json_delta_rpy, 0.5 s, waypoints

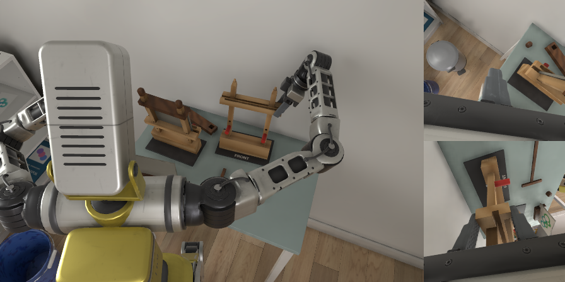R 462 -445 244, 0 39 -92, -94 31 14, 50. L 488 151 248, 49 0 -87, 0 -100 0, 0. Base. Camera -237 -212 1006, 59 0 -80, -2 -100 -1

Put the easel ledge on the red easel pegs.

{"right": {"position": {"x": -12.2, "y": 3.3, "z": -71.9}, "rotation": {"roll": -1.1, "pitch": -3.3, "yaw": 0.1}, "grip": 0.37}, "left": {"position": {"x": 0.2, "y": 0.1, "z": -0.6}, "rotation": {"roll": 0.3, "pitch": -0.1, "yaw": 0.0}}, "base": {"forward": -0.2, "left": 0.0, "turn_left": 0.0}}
